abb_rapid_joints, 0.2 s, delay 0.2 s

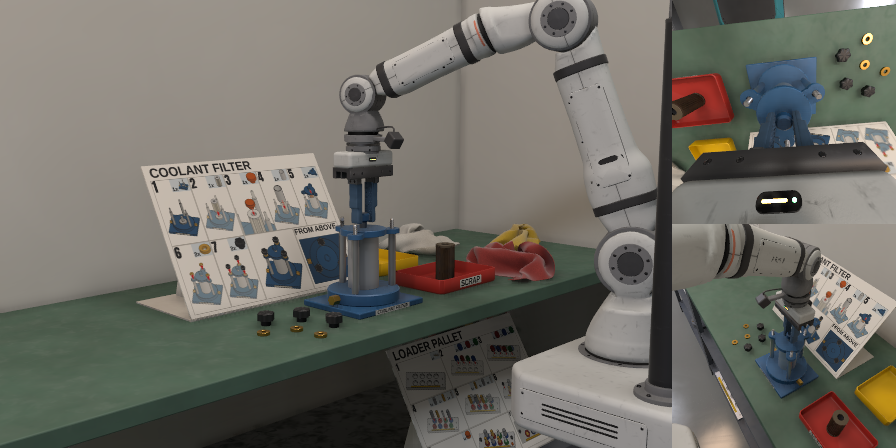R joints -22 13 101 1 66 23, 501 184 168, 0 1 -100, 1 100 1, 23. Torso joints 415. Camera -603 1277 401, 72 -67 -16, -68 -73 -1
MoveAbsJ [-22.4,12.7,101.3,0.6,66.1,22.6], vmax, fine, tool0;
g_MoveTo 23.2;
Set_torso [414.9];

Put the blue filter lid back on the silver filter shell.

MoveAbsJ [-22.5,12.8,101.4,0.5,65.9,22.7], vmax, fine, tool0;
g_MoveTo 35.2;
